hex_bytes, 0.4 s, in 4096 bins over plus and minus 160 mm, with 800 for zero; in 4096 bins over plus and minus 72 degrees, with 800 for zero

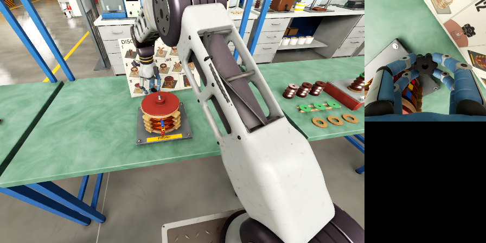R -155 440 647, 0 100 0, 43 0 90, 27, tips 19 -23 146, 18 20 145, -18 22 146, -18 -20 145. Base. Camera 1374, 0 72 69, 100 0 0

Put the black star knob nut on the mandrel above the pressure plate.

78D79062A7FD7FF385E73800800800800800800800800800800800800800800800
